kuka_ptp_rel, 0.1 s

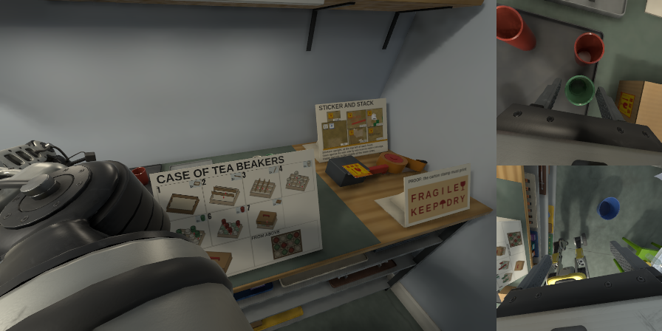R joints 139 45 -107 107 -52 99 -121, 358 -185 403, 0 0 -100, 0 -100 0, 110. L joints 102 129 -117 45 -59 80 -112, -30 706 69, 37 -16 -91, -39 -92 0, 66. Torso joints 437. Base. Head 52 36. Camera 94 69 523, 49 63 -59, 79 -61 0

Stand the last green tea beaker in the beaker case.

L: GRIP(47.8)
